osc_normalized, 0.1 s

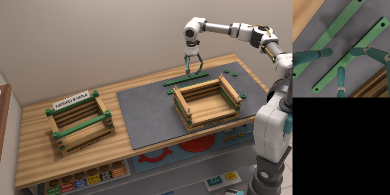R 643 -321 93, -1 1 -100, -94 35 1, 39, tips 0 -26 199, 22 13 200, -22 13 199. Base. Camera -151 800 1144, 55 -50 -66, -74 -67 -11

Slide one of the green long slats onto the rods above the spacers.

[0.055, -0.006, -0.050, 0.001, 0.002, -0.069, 0.55, 0.000, 0.000, 0.000, 0.000, 0.000, 0.000, 0.000, 0.000, 0.000, 0.000, 0.000, 0.000]
